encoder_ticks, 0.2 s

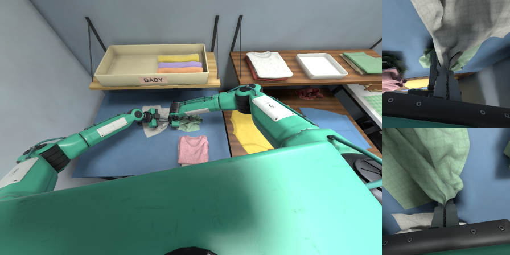R joints 65 11 -107 72 61 -54 -7, 604 12 38, 19 10 -98, -97 17 -17, 2. L joints 49 34 -80 79 102 -33 -81, 613 64 94, 17 -74 -66, 96 -3 28, 2. Torso joints 793. Base. Camera 122 -11 807, 49 -9 -87, -18 -98 0
2785,2174,830,2862,2743,1439,1970,2,2600,2436,1135,2945,3207,1673,1129,2,793,0,0,2048

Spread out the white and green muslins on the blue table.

2783,2169,825,2855,2742,1433,1970,0,2596,2448,1154,2957,3226,1666,1112,1,793,0,0,2048
